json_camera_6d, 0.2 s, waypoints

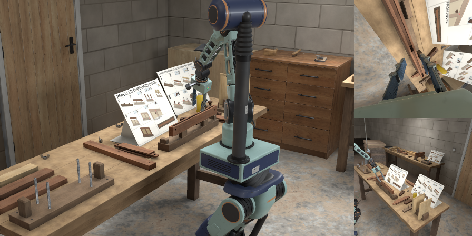R 115 -71 2462, -5 69 72, -74 -51 44, 48. Base. Camera 905, 0 -95 -32
{"arm": {"position": [0.115, -0.071, 2.462], "rotation": [-0.671, 0.511, -0.537, -0.739, -0.512, 0.437], "gripper": 0.048}, "base": [0.000, 0.000, 0.000]}

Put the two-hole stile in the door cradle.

{"arm": {"position": [0.082, -0.085, 2.455], "rotation": [-0.605, 0.374, -0.703, -0.796, -0.318, 0.515], "gripper": 0.048}, "base": [0.000, 0.000, 0.000]}
